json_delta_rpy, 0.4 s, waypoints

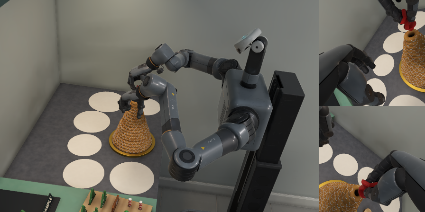R 517 -112 323, -1 -1 -100, 100 0 -1, 5, tips 17 33 124, 24 54 125, 6 55 124, -13 42 56. L 515 55 310, 0 0 -100, -87 49 0, 56, tips 17 -10 124, 27 -83 125, 6 -83 124, -13 -40 66. Base. Camera 385 1317 1233, 1 -82 -57, -99 -9 11

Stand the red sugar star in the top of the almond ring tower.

{"right": {"position": {"x": 0.3, "y": 1.0, "z": -4.2}, "rotation": {"roll": 1.0, "pitch": -1.0, "yaw": 0.0}, "grip": 0.00, "thumb": {"thumb_x": 1.9, "thumb_y": 13.9, "thumb_z": -4.1}, "index": {"index_x": -1.0, "index_y": -8.8, "index_z": -3.2}, "middle": {"middle_x": 0.0, "middle_y": -5.5, "middle_z": -2.5}, "ring": {"ring_x": 0.1, "ring_y": 0.0, "ring_z": -0.1}}, "left": {"position": {"x": -0.4, "y": 0.5, "z": 0.3}, "thumb": {"thumb_x": -0.4, "thumb_y": -0.6, "thumb_z": 0.0}, "index": {"index_x": 0.3, "index_y": 0.2, "index_z": 0.0}, "middle": {"middle_x": 0.0, "middle_y": -0.4, "middle_z": 0.0}, "ring": {"ring_x": -0.2, "ring_y": 0.0, "ring_z": -0.3}}}
